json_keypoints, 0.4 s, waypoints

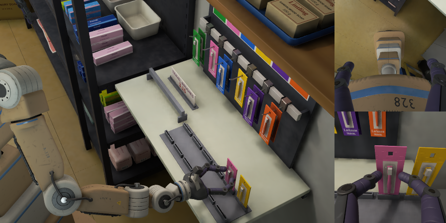R 262 -778 96, 80 -57 -18, -58 -81 0, 28, tips 0 -23 146, 0 22 147. L 283 -26 437, 0 0 -100, 0 -100 0, 126, tips 0 75 146, 0 -74 147. Base. Camera -442 -917 1124, 61 30 -73, 45 -89 1
{"right": {"points": [166.2, -709.4, 117.8, 276.2, -758.6, 96.2, 248.2, -797.6, 96.1], "thumb": [0.0, -22.6, 146.3], "index": [0.0, 22.1, 146.5]}, "left": {"points": [283.1, -26.4, 557.0, 282.8, -99.3, 436.8, 282.8, 46.8, 437.1], "thumb": [0.0, 74.6, 146.0], "index": [0.0, -74.1, 146.5]}, "base": [0.0, 0.0, 0.000]}

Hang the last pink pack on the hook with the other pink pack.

{"right": {"points": [166.2, -709.3, 117.7, 268.4, -769.3, 96.1, 256.0, -786.7, 96.0], "thumb": [0.0, -11.8, 146.3], "index": [0.0, 13.6, 146.6]}, "left": {"points": [283.4, -26.7, 556.8, 283.1, -99.5, 436.7, 283.1, 46.6, 437.0]}}
